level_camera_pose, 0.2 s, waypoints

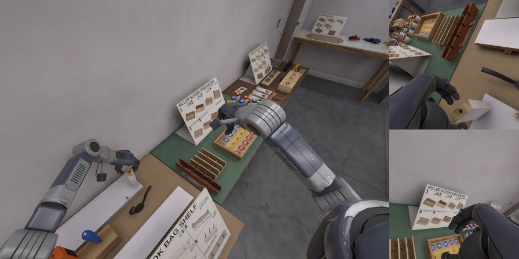R 111 422 437, -5 97 25, -19 -26 95, 40, tips 15 20 125, 24 74 125, 7 74 125, -10 40 66, -22 39 60. L -315 691 411, -20 98 8, -89 -15 -42, 40, tips 15 -19 125, 24 -74 125, 7 -74 125, -10 -40 66, -21 -39 59. Base. Camera 1706, 0 71 70, 100 0 0
R528605359495597525481474595040t500500500i500500500m500500500r500500500l500500500 L421673353480598508411485458040t500500500i500500500m500500500r500500500l500500500 B500500500

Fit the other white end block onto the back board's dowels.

Rt500501500m500501500 L421673353484599496412484456040t500501500i500499500m501500499l501500500
